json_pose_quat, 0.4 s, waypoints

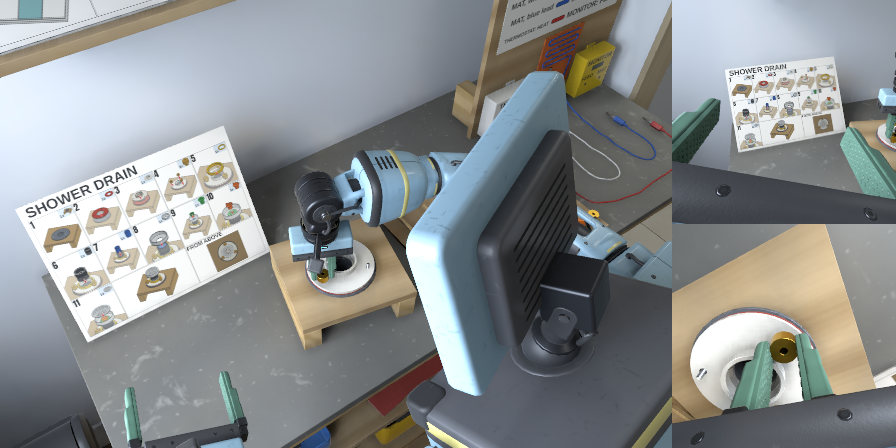R 553 10 964, 0 0 -100, 55 84 0, 22. L 414 373 1180, 93 -36 -7, -36 -88 -29, 110. Base. Camera 18 448 1910, 49 -43 -76, -67 -74 -1
{"right": {"position": [0.553, 0.010, 0.964], "rotation": [0.000, -0.286, -0.958, 0.001], "gripper": 0.022}, "left": {"position": [0.414, 0.373, 1.180], "rotation": [0.025, 0.691, -0.239, 0.681], "gripper": 0.110}, "base": [0.000, 0.000, 0.000]}

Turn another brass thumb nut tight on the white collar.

{"right": {"rotation": [-0.003, -0.674, -0.739, 0.002], "gripper": 0.000}}
